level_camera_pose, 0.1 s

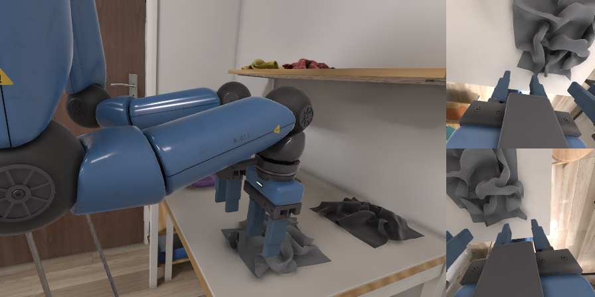R 91 259 395, -3 100 5, 42 5 -91, 44. L 29 260 532, 2 100 -5, 42 -5 -90, 44. Base. Camera 336, 2 25 97, 100 -8 0
R523565349497600505542505409044 L507565383502600495542495410044 B500500500

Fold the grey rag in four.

R522566349497600505542505409044 L508566383502600496542495409044
